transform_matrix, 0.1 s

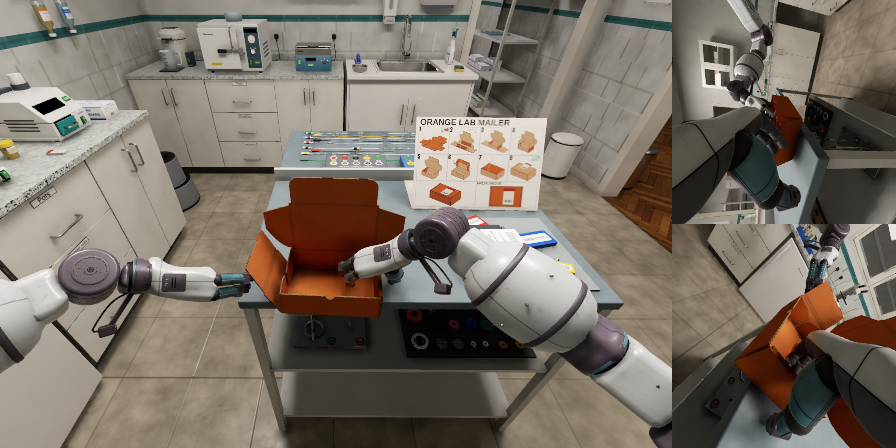R 718 -87 878, 41 -3 -91, 2 100 -2, 80, tips 21 7 153, 30 108 155, 5 108 154. L 673 250 921, 71 -26 -65, 22 96 -15, 69, tips 22 -13 153, 30 -103 155, 6 -103 154. Base. Head 0 38. Camera 200 1 1458, 79 0 -62, 0 -100 0
right matrix: -0.913 0.024 0.408 0.718 0.014 0.999 -0.029 -0.087 -0.408 -0.020 -0.913 0.878; gripper: 0.080; thumb: 0.021 0.007 0.153; index: 0.030 0.108 0.155; middle: 0.005 0.108 0.154
left matrix: -0.667 0.221 0.712 0.673 0.039 0.964 -0.262 0.250 -0.744 -0.147 -0.652 0.921; gripper: 0.069; thumb: 0.022 -0.013 0.153; index: 0.030 -0.103 0.155; middle: 0.006 -0.103 0.154
base: 0.000 0.000 0.000
head: 0.001 0.665

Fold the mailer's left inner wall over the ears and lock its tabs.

right matrix: -0.915 0.020 0.404 0.718 -0.001 0.999 -0.052 -0.089 -0.405 -0.048 -0.913 0.870; index: 0.033 0.106 0.155; middle: 0.006 0.108 0.155
left matrix: -0.664 0.287 0.690 0.686 0.033 0.934 -0.356 0.222 -0.747 -0.214 -0.630 0.946; index: 0.030 -0.102 0.155
